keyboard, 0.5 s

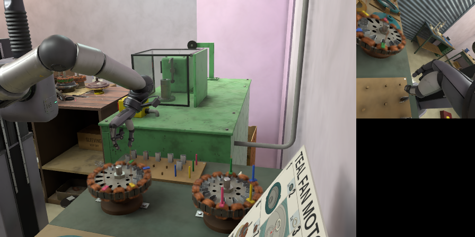R -181 367 882, 8 98 -16, -85 -2 -53, 15, tips 13 20 104, 13 59 105, 5 36 62, -8 34 55. Base. Camera 449, -1 31 95, 100 3 0

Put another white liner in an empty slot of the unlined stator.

> d1 f30 w22 i1 q30 l1
